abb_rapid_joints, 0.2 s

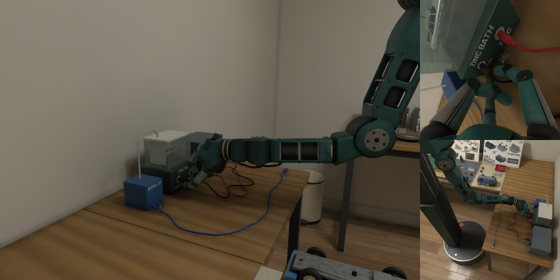R joints -6 9 79 101 19 81, 633 -10 46, 68 -16 -71, -69 16 -70, 27, tips 0 30 107, 16 9 152, -16 9 152. Torso joints 703. Base. Camera 373 749 354, 24 -94 -23, -97 -25 -1
MoveAbsJ [-6.3,8.9,79.0,100.6,19.5,80.8], vmax, fine, tool0;
g_MoveTo 27.4;
Set_thumb [0.0,29.6,106.6];
Set_index [15.7,9.0,151.8];
Set_middle [-15.9,9.2,152.2];
Set_torso [702.5];
Set_base [0.0,0.0,0.0];

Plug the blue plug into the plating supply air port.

g_MoveTo 24.8;
Set_thumb [0.0,29.5,106.7];
Set_index [14.1,7.9,152.0];
Set_middle [-14.7,8.6,152.0];
Set_base [0.1,0.0,0.0];
